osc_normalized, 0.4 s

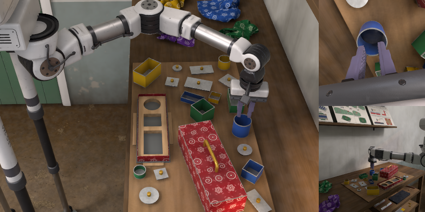R 851 -11 103, 0 1 -100, -99 13 0, 22. Base. Camera 553 -949 1037, 2 72 -69, 100 -2 0

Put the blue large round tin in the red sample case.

[0.000, 0.001, -0.176, 0.000, 0.000, 0.000, 0.61, 0.000, 0.000, 0.000]
